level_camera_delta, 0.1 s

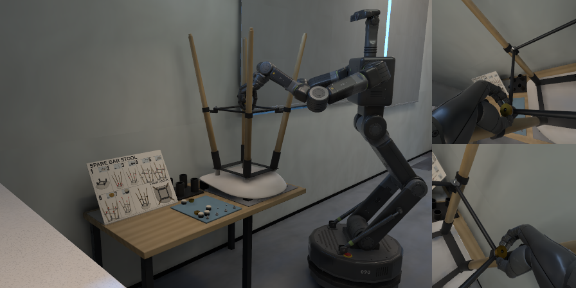R 180 220 2289, 1 100 3, -93 0 36, 22, tips 15 31 123, 24 69 125, 6 67 124, -10 40 62, -21 40 56. L 170 219 1944, 1 100 -4, 96 -2 -27, 24, tips 16 -26 125, 24 -65 125, 6 -66 125, -9 -40 66, -21 -39 60. Base. Camera 1266, 0 21 98, 100 0 0

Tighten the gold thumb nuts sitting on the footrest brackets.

R500498499501535501486t501504499i499497499m500498499r500500501l501499499 L498500499501534499506t499503499i499496500m501497500l500500500 B500500500
